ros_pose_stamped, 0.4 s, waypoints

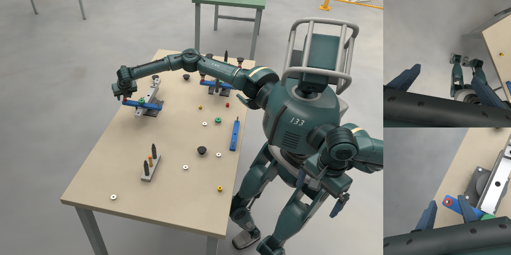R 468 -697 133, -6 -49 -87, -99 14 -1, 46. L 289 300 344, 0 0 -100, 0 -100 0, 110. Base. Camera 858 547 1065, -40 -63 -67, -85 53 1
right_pose: {position: {x: 0.4681, y: -0.6971, z: 0.1327}, orientation: {x: 0.634, y: -0.729, z: 0.171, w: 0.193}}
right_gripper: {position: 0.0457}
left_pose: {position: {x: 0.2893, y: 0.2995, z: 0.3437}, orientation: {x: -1.000, y: 0.000, z: 0.000, w: 0.000}}
left_gripper: {position: 0.1100}
base: {forward: 0.0000, left: 0.0000, turn_left: 0.000}

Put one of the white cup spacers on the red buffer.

right_pose: {position: {x: 0.5000, y: -0.6463, z: 0.1527}, orientation: {x: 0.701, y: -0.665, z: 0.189, w: 0.175}}
left_pose: {position: {x: 0.2891, y: 0.2999, z: 0.3436}, orientation: {x: -1.000, y: 0.000, z: 0.000, w: 0.000}}
base: {forward: -0.0001, left: 0.0000, turn_left: 0.000}
